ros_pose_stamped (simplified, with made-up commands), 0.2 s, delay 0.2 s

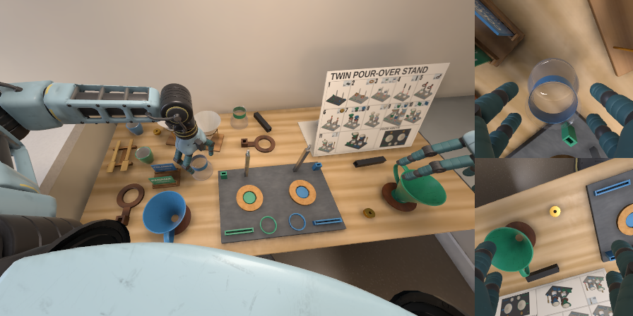R 364 -377 1021, 0 0 -100, 0 100 0, 112, tips 19 -66 131, 19 66 131, -19 66 131, -19 -66 131. L 381 202 871, 0 0 -100, 89 -45 0, 71, tips 18 44 131, 19 -44 132, -19 -44 132, -19 44 131. Base. Head 12 57. Camera 121 13 1334, 53 11 -84, 20 -98 0
right_pose: {position: {x: 0.3643, y: -0.3775, z: 1.0210}, orientation: {x: 0.000, y: -1.000, z: 0.000, w: 0.001}}
right_gripper: {position: 0.1117}
right_thumb: {thumb_x: 0.0186, thumb_y: -0.0659, thumb_z: 0.1311}
right_index: {index_x: 0.0186, index_y: 0.0657, index_z: 0.1312}
right_middle: {middle_x: -0.0186, middle_y: 0.0657, middle_z: 0.1312}
right_ring: {ring_x: -0.0186, ring_y: -0.0657, ring_z: 0.1312}
left_pose: {position: {x: 0.3811, y: 0.2022, z: 0.8712}, orientation: {x: 0.851, y: 0.525, z: 0.000, w: 0.001}}
left_gripper: {position: 0.0713}
left_thumb: {thumb_x: 0.0184, thumb_y: 0.0440, thumb_z: 0.1314}
left_index: {index_x: 0.0186, index_y: -0.0435, index_z: 0.1317}
left_middle: {middle_x: -0.0186, middle_y: -0.0436, middle_z: 0.1315}
left_ring: {ring_x: -0.0186, ring_y: 0.0442, ring_z: 0.1314}
base: {forward: 0.0000, left: 0.0000, turn_left: 0.000}
head: {pan: 0.202, tilt: 1.001}

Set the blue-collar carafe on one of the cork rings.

right_pose: {position: {x: 0.3644, y: -0.3773, z: 1.0210}, orientation: {x: 0.000, y: -1.000, z: 0.001, w: 0.001}}
right_thumb: {thumb_x: 0.0186, thumb_y: -0.0658, thumb_z: 0.1312}
left_pose: {position: {x: 0.3810, y: 0.2023, z: 0.8514}, orientation: {x: 0.851, y: 0.525, z: 0.002, w: 0.003}}
left_gripper: {position: 0.0715}
left_thumb: {thumb_x: 0.0184, thumb_y: 0.0442, thumb_z: 0.1314}
left_index: {index_x: 0.0186, index_y: -0.0439, index_z: 0.1317}
left_middle: {middle_x: -0.0186, middle_y: -0.0439, middle_z: 0.1315}
left_ring: {ring_x: -0.0186, ring_y: 0.0445, ring_z: 0.1314}
base: {forward: 0.0000, left: 0.0001, turn_left: 0.000}
